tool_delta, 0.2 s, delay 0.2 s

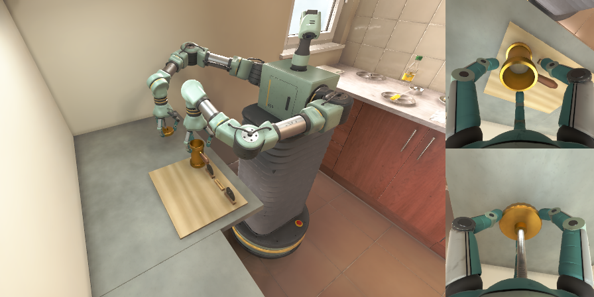R -278 587 902, 1 100 0, -94 1 -34, 68, tips 0 -40 146, 37 22 146, -36 22 146. L -104 546 731, 0 100 0, 100 0 0, 80, tips 0 48 147, 41 -24 147, -41 -24 146. Base. Camera 668, 1 61 79, 100 -2 0

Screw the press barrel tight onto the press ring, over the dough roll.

R500500499500500500485t500532489i456476476m544478477 L499500500500500501476t500487500i489506500m511506500 B500500500
